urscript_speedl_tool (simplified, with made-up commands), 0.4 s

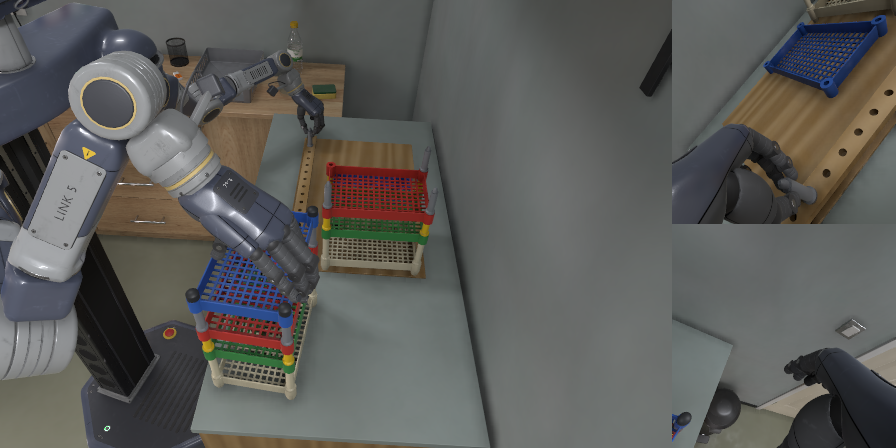R -71 420 349, 0 100 0, 95 0 -30, 96, tips 15 -12 123, 21 106 124, 4 106 125, -13 107 122, -28 104 102. L -54 867 1301, 0 100 0, -92 0 38, 8, tips 16 -34 124, 24 -58 125, 6 -57 125, -10 -40 64, -21 -39 57. Base. Camera 945, 3 71 71, 100 -4 0

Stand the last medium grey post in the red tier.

right: speedl(in_tool([0.000, 0.000, 0.000, 0.00, 0.00, 0.00]), a=5)
right: rq_move(0)
right: set_thumb([0.000, 0.000, 0.000])
right: set_index([0.000, 0.000, 0.000])
right: set_middle([0.000, 0.000, 0.000])
right: set_ring([0.000, 0.000, 0.000])
right: set_little([0.000, 0.000, 0.000])
left: speedl(in_tool([0.006, -0.003, -0.113, 0.00, 0.00, 0.00]), a=5)
left: rq_move(255)
left: set_thumb([0.000, 0.000, 0.000])
left: set_index([0.000, 0.000, 0.000])
left: set_middle([0.000, 0.000, 0.000])
left: set_ring([0.000, 0.000, -0.010])
left: set_little([0.001, -0.001, -0.007])
set_base([0.000, 0.000, 0.000])
